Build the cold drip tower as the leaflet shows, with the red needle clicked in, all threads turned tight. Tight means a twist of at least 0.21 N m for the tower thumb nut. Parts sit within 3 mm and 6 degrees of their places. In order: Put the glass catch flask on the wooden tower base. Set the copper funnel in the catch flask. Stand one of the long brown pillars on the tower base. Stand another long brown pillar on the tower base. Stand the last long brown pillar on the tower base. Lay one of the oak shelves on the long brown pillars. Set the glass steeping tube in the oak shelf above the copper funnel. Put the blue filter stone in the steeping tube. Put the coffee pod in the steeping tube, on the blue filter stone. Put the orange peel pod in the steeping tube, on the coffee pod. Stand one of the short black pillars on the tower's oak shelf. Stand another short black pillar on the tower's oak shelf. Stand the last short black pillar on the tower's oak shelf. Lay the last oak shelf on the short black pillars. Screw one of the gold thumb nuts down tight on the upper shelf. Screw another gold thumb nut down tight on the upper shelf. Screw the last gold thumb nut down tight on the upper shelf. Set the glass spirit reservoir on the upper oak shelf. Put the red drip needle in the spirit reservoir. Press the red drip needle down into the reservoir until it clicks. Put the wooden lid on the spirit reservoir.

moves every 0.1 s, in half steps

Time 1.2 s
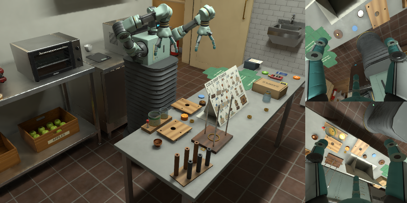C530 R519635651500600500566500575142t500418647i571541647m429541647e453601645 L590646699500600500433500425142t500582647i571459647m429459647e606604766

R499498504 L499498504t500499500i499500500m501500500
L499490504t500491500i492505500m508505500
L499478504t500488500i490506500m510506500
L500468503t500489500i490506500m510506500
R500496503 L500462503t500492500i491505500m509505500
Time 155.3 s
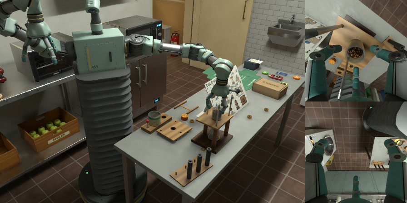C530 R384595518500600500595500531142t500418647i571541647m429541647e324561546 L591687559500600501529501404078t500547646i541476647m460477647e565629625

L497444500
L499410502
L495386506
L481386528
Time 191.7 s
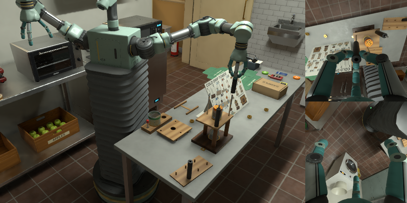C530 R348595586500600500592500461142t500418647i571541647m429541647e321560646 L611641566500600500461500408018t500517647i514492647m484491646e577592627

L497532503
L497534503e508530506
L499534504e507530504
L497530503e507526501
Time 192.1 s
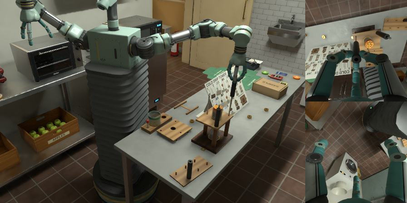C530 R348595586500600500592500461142t500418647i571541647m429541647e321561646 L611648566500600499461499408018t500517647i514492647m484491646e578596628

L497520503
Lm508506496
L499502504
hold
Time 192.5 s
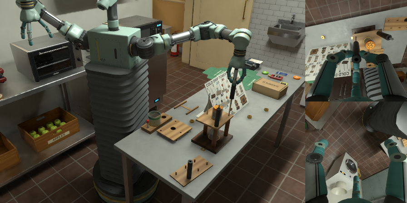C530 R348595586500600500592500461142t500418647i571541647m429541647e321561646 L610651566500600499461499408018t500517647i514492647m484491646e579598629

hold
hold
L500520503
L500548503
L499582502
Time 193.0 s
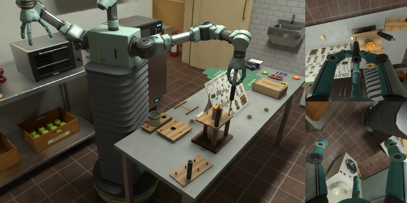C530 R348595586500600500592500461142t500418647i571541647m429541647e321561646 L610654566500600499461499408018t500517647i514492647m484491646e579600629

L497602503e509566508
L497608503e509572505
L497602503
L497580503t500489495i489508494m510507495
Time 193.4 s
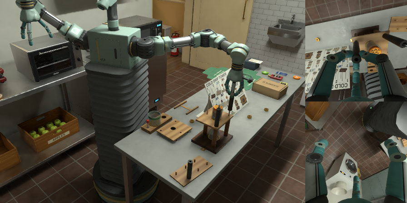C530 R348595586500600500592500461142t500418647i571541647m429541647e321560646 L610672566499600499461499408018t500517647i514492647m484491646e580611630

L497554503t500488494i487509493m511508494
L497528503t500489495i489508494m510507495
Lt500491496i491507495m508506496
hold
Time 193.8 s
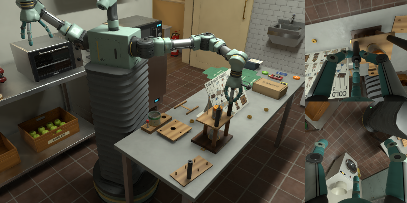C530 R348595586500600500592500461142t500418647i571541647m429541647e321561646 L610679566500600499461499408018t500517647i514492647m484491646e580615630

hold
hold
Lt500495498i496504498m504503498
Lt500499500i499500500m501500500
Lt500501500i501499500m499499500
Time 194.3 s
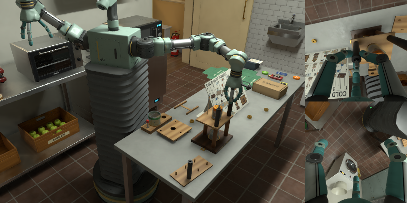C530 R348595586500600500592500461142t500418647i571541647m429541647e321561646 L610679566500600499461499408020t500518647i515491647m484491646e581615630

Lt500503500i502499500m498499500
Lt500504500i503498500m496498500
Lt500508499i508495499m493496500
Lt500514499i514492499m487492500
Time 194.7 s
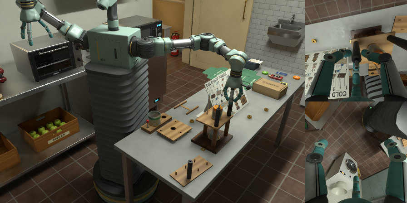C530 R348595586500600500592500461142t500418647i571541647m429541647e321561646 L610679566500600499461499408033t500525647i520488647m478488646e580615630

Lm490494500
Lt500507500
hold
hold
hold
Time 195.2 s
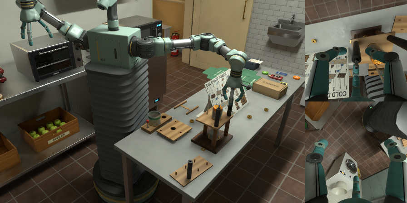C530 R348595586500600500592500461142t500418647i571541647m429541647e321561646 L610679566500600499461499408053t500534646i530482646m470483646e580615630

L500484503
L500462503
L496432499
L488406490e498456490
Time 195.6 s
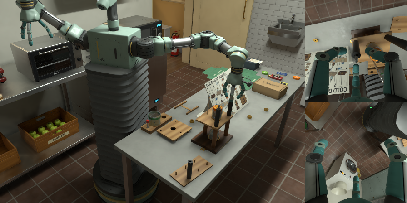C530 R348595586500600500592500461142t500418647i571541647m429541647e321561646 L610672565500600499461499408053t500534646i530482646m470483646e580612630

L469410468
L444436439
L425468415
L414488400
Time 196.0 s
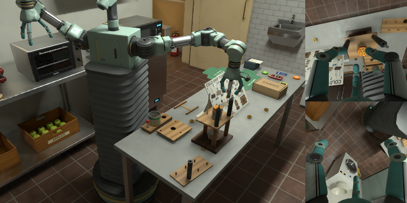C530 R348595586500600500592500461142t500418647i571541647m429541647e321560646 L601663555500600499461499408053t500534646i530482646m470483646e581607624

L411496398e506514416
L409496397
L410500399
L410504399
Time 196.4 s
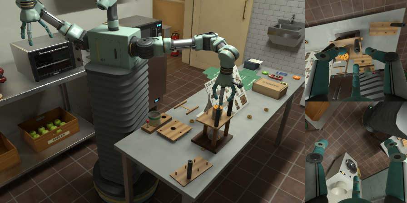C530 R348595586500600500592500461142t500418647i571541647m429541647e321560646 L587663537500600499461499408053t500534646i530482646m470483646e581608610

L411516401500502500500
L413528402e484530392
L416544405
L420558408
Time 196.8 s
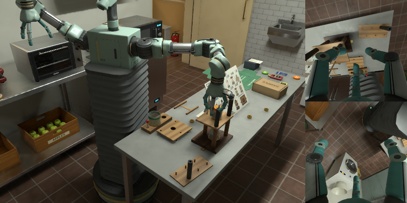C530 R348595586500600500592500461142t500418647i571541647m429541647e321561646 L573668520500600500460500408053t500534646i530482646m470483646e579612592

L425570415
L428578421
L431584423
L433588424500500500500
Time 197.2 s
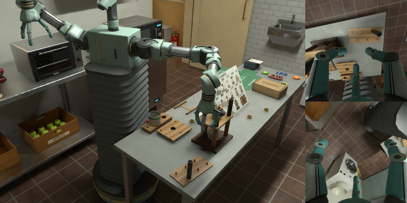C530 R348595586500600500592500461142t500418647i571541647m429541647e321561646 L561682505500600500460500408053t500534646i530482646m470483646e575617577

L433590424
L433590424
L433590427
L435588429
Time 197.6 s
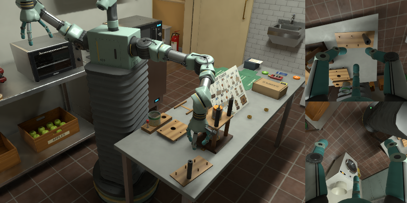C530 R348595586500600500592500461142t500418647i571541647m429541647e321561646 L550698492500600500460500408053t500534646i530482646m470483646e566624562

L446584440
L463574460
L478556479e465524465
L490532494
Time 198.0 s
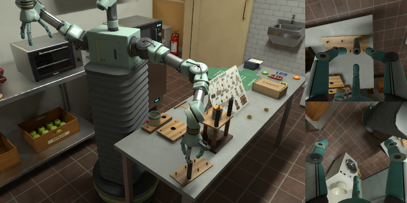C530 R348595586500600500592500461142t500418647i571541647m429541647e321561647 L544710485500600500460500408053t500534646i530482646m470483646e558631552

hold
hold
hold
hold
L502506501t500496500i497502500m503502500
